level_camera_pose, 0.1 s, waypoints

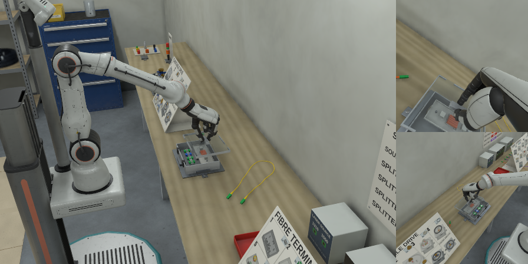R 5 848 1484, 0 100 5, 97 -1 26, 1, tips 21 49 176, 23 80 178, 9 63 90, -15 60 80, -31 59 72. Base. Camera 952, -2 48 88, 100 4 0
R501712621500600505597499526001t500500500i500500500m500500500r500500500l500500500 B500500500

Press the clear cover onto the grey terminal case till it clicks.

R496712617498600506596501528000t503524491i504476491m500499500r501499501l501500500
